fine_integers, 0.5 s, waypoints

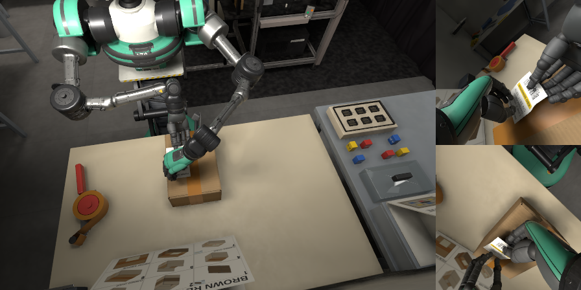R 463 75 944, 94 -3 -34, -34 -5 -94, 0, tips 15 43 124, 20 53 125, 4 53 125, -12 49 122, -27 50 110. L 537 77 939, 0 0 -100, 2 100 0, 12, tips 15 -33 124, 21 -61 125, 4 -61 126, -12 -61 122, -28 -63 109. Base. Camera 919 147 1711, -50 9 -86, 17 99 0
46322,7528,94437,-14976,14472,-10844,0,1536,4252,12404,2039,5329,12496,433,5272,12516,-1215,4863,12168,-2737,5041,10966,53705,7678,93939,-256,-31392,-63,1247,1520,-3315,12438,2070,-6058,12537,381,-6066,12566,-1231,-6107,12163,-2763,-6289,10928,0,0,0

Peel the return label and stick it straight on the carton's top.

46319,7526,94443,-14974,14471,-10845,0,1702,5702,11831,1969,4398,12140,460,4745,12260,-1214,4853,12167,-2738,5036,10966,53864,7657,92839,-263,-31394,-69,1298,1498,-3276,12424,2117,-6042,12525,384,-6060,12568,-1234,-6122,12167,-2771,-6349,10928,4,-2,-1
